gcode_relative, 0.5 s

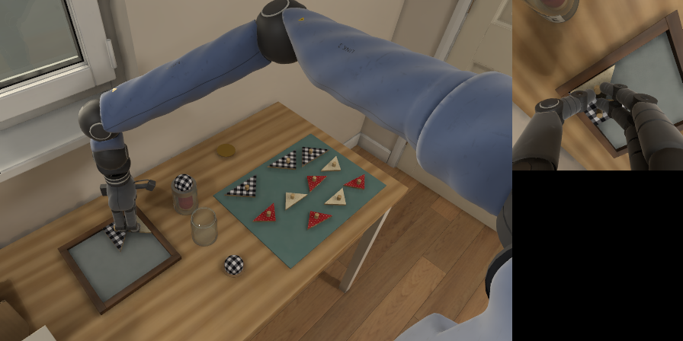R 827 -311 803, 0 0 -100, -57 82 0, 3, tips 0 -15 176, 15 13 178, -15 8 177. Camera 266 100 1691, 29 -63 -72, -88 -47 6

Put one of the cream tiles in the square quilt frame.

G91 G1 X2.4 Y-2.5 Z-5.5 A0.0 B0.0 C0.0 S3.8
M100 (thumb) 0.0 -3.8 0.9
M100 (index) 0.0 5.7 1.7
